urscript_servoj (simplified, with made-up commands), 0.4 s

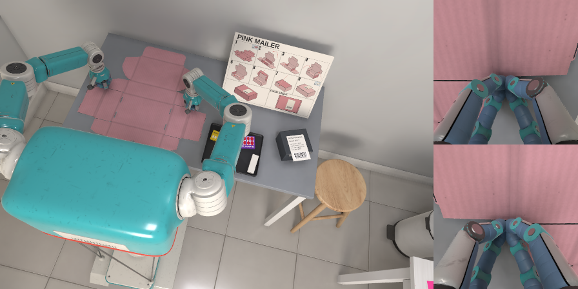R joints 71 26 -81 61 80 -71 7, 542 -143 14, 2 -1 -100, 74 68 1, 1, tips 0 -7 124, 6 0 124, 0 7 125, -7 0 124. L joints 65 39 -76 62 82 -71 -12, 554 265 13, 0 -1 -100, -68 73 -1, 0, tips 0 6 123, 5 0 124, 0 -6 124, -5 0 124. Torso joints 440. Base. Camera -205 -261 1256, 43 -2 -90, 18 -98 10
right: servoj([1.2356, 0.4601, -1.4195, 1.0668, 1.3876, -1.2391, 0.1255])
right: rq_move(254)
right: set_thumb([0.000, -0.007, 0.124])
right: set_index([0.006, 0.000, 0.124])
right: set_middle([0.000, 0.007, 0.125])
right: set_ring([-0.007, 0.000, 0.124])
left: servoj([1.1390, 0.6869, -1.3318, 1.0788, 1.4310, -1.2334, -0.2071])
left: rq_move(255)
left: set_thumb([0.000, 0.006, 0.123])
left: set_index([0.005, 0.000, 0.124])
left: set_middle([0.000, -0.006, 0.124])
left: set_ring([-0.005, 0.000, 0.124])
set_torso([0.440])
set_base([0.000, 0.000, 0.0000])

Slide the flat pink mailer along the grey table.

right: servoj([1.1993, 0.5480, -1.4381, 1.3179, 1.3295, -1.2440, 0.2943])
right: rq_move(255)
right: set_thumb([0.000, 0.017, 0.107])
right: set_index([-0.027, 0.000, 0.096])
right: set_middle([0.000, -0.027, 0.096])
right: set_ring([0.027, 0.000, 0.096])
left: servoj([1.0838, 0.8021, -1.3422, 1.3328, 1.3818, -1.2257, -0.0656])
left: set_thumb([0.000, -0.017, 0.106])
left: set_index([-0.027, 0.000, 0.096])
left: set_middle([0.000, 0.027, 0.096])
left: set_ring([0.027, 0.000, 0.096])
